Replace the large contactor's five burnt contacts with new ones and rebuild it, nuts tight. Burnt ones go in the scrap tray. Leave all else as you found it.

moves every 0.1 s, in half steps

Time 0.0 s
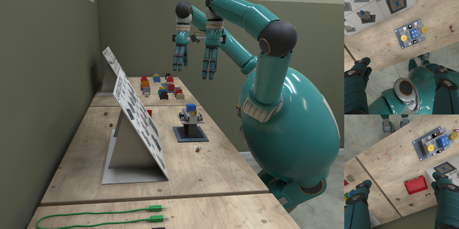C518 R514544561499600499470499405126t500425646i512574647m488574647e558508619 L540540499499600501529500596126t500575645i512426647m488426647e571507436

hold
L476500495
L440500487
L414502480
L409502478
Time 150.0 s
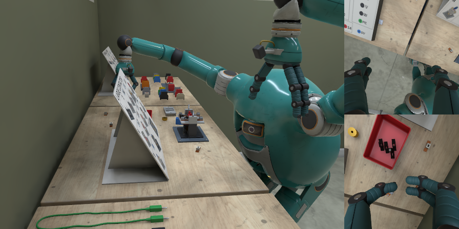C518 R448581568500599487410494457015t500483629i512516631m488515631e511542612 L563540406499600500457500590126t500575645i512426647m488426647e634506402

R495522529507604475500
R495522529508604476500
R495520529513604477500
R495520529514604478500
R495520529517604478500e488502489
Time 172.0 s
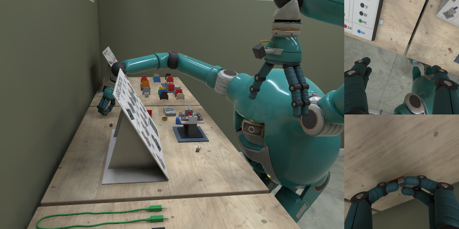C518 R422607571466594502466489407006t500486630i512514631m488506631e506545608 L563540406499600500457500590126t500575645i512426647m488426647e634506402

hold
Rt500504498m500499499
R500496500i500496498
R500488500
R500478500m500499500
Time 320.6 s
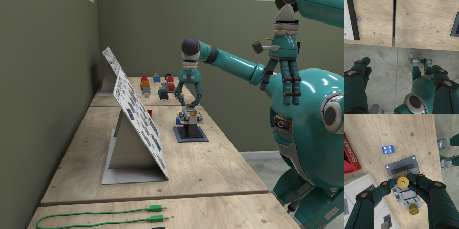C518 R521578527500600500600500496022t500480645i512519646m488521647e548536595 L573541430499600500485500599126t500575645i512426647m488426647e640506406

R500500497500386500500i500497499e495512496
R500500497500386500500
R501500498500392500500
R501500498500432500500e498502499
R500500500500474500500
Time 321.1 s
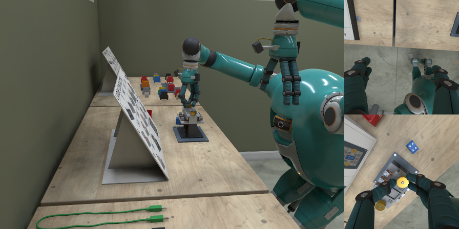C518 R522579527499600500564500577022t500480645i512517645m488521647e547539595 L573540430499600500485500599126t500575645i512426647m488426647e640506406

R500500500500496500500
hold
Rt500502501i500502501m500495500
R498500499500502500500t500503501m500494500
R498500499500504500500t500503501i500503502m500494500
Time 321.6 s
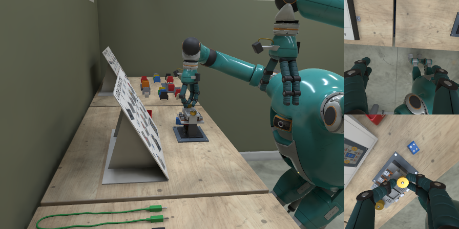C518 R521578527499600500562500578020t500481645i512518646m488519647e547539595 L573540430499600500485500599126t500575645i512426647m488426647e640506406

R500500500500510500500t500505500i500502501m500499499
R500500500500524500500t500504498i500497499m500494497
R499500502500560500500t500513495i500490497m500487495
R499500502500594500500t500519490i500484494m500481492
R499500502500610500500t500515493i500489496m500484494e506484502
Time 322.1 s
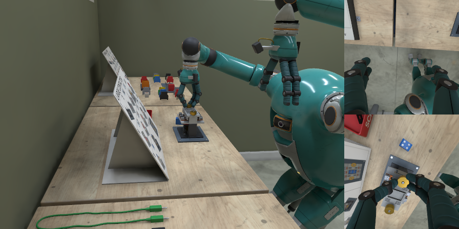C518 R521579527500600500589500546016t500484645i512517646m488518647e548538595 L573540430499600500485500599126t500575645i512426647m488426647e640506406

R499500502502616501500t500515493m500484494
R499498502500616503500m500484495
R499498502499616502500t500515494e506484502
R500498503499616502500t500517493i500488496m500482494
R500498500502614501500t500519491i500486495m500480492
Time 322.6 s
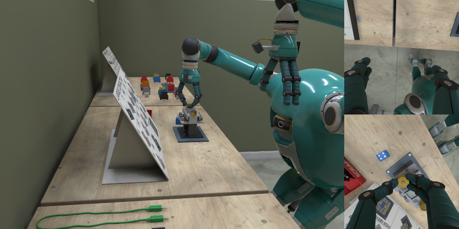C518 R521579527500600500583500444016t500484645i512517646m488518647e549534596 L573540430499600500485500599126t500575645i512426647m488426647e640506406

R500500500502614501500t500521489i500484494m500479491e507482500
R500500500500616500500
R500498500499616502500m500480492
R500498500500616503500e508480499
R500498500502616501500
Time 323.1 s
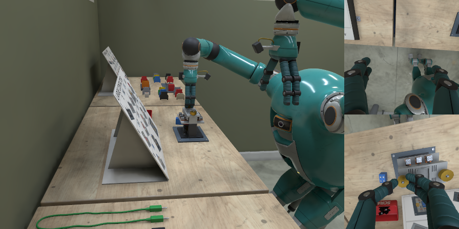C518 R522579528500600500491500400015t500484645i512516646m488517647e551530596 L573540430499600500485500599126t500575645i512426647m488426647e640506406

R498498499502616501500
R498500499502614501500e510480497
R498498499500614503500
R498498499499616502500
R498500499500616500500e510480497
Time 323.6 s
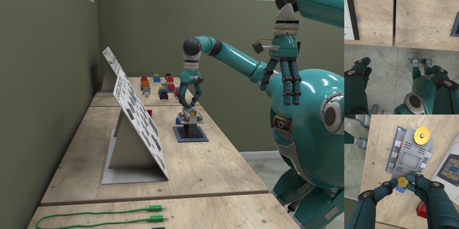C518 R523579527500600500409500460015t500484645i512516646m488516647e553525595 L573540430499600500485500599126t500575645i512426647m488426647e640506406

R498498499502616501500
R498498499502616501500
R497498500502616501500e511480496
R497500500500614500500
R497500500502614501500e512476494
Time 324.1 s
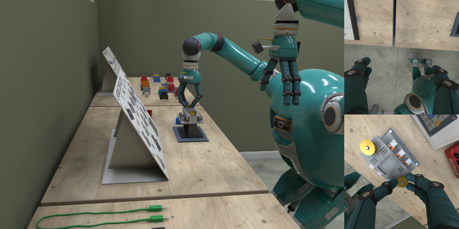C518 R522579526500600500420501561015t500483645i512515646m488516647e556520594 L573540430499600500485500599126t500575645i512426647m488426647e640506406

R497498500502616501500
R497498500502616501500
R497498500500608503500e513480492
R499498502502568501500t500520491i500488496m500483494
R499498502500524500500t500517493i500491497m500485495
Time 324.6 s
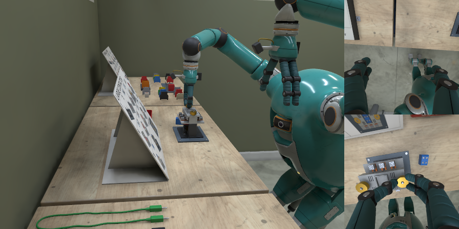C518 R522579526500600500501500600015t500484645i512516646m488516647e558515592 L573541430499600500485500599126t500575645i512426647m488426647e640506406

Rt500516493i500492497m500486495
Rt500518492i500489496m500484494
Rt500515494i500491497m500487495
Rt500505498i500497499m500495499
R499500502500496500500t500499500i500501500m500501500
R500500500500488500500t500498500i500502500m500502500
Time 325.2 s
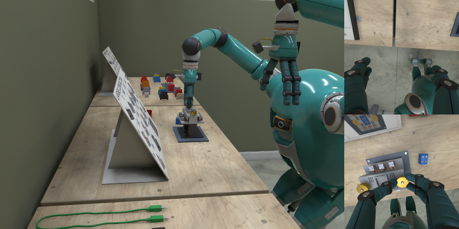C518 R522579526500600500501500600018t500482645i512516646m488517647e558515592 L573540430499600500485500599126t500575645i512426647m488426647e640506406

R500500500500476500500t500498500i500503500m500503500
R502500501500442500500
R502500501498406499500i500501500e492514507
R502500501498388499500
R502500501500384500500
